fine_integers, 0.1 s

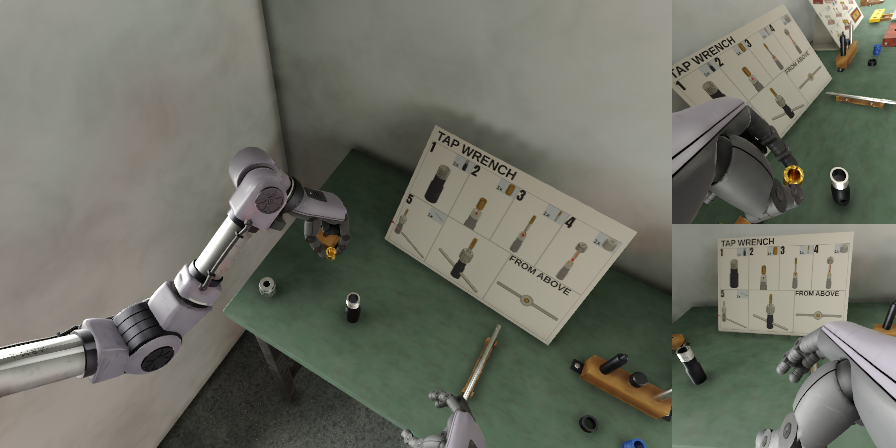R 560 -201 158, -1 62 -79, 100 3 1, 60, tips 15 9 124, 24 84 126, 5 85 125, -11 40 66, -27 38 59. L 651 120 202, -13 -28 -95, -91 42 0, 7, tips 15 -29 124, 21 -58 126, 5 -45 62, -12 -43 56, -28 -40 51. Base. Camera 354 -230 1011, 36 40 -84, 73 -68 -2
56046,-20089,15816,-18096,-18658,-6289,5997,1492,943,12408,2388,8431,12579,500,8450,12507,-1129,4001,6625,-2702,3751,5941,65141,11990,20168,15410,-24137,2430,699,1540,-2945,12417,2141,-5818,12589,500,-4470,6244,-1180,-4322,5598,-2766,-3982,5131,0,0,0

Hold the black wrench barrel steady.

57237,-17441,14833,-17657,-18204,-6829,5372,1492,1343,12408,2388,8131,12479,500,8100,12507,-1131,4000,6635,-2703,3752,6012,65529,11604,19450,15107,-23426,2563,0,1809,-4303,12034,2042,-4431,12078,500,-4472,6235,-1172,-4331,5600,-2745,-3989,5124,-28,-14,-2
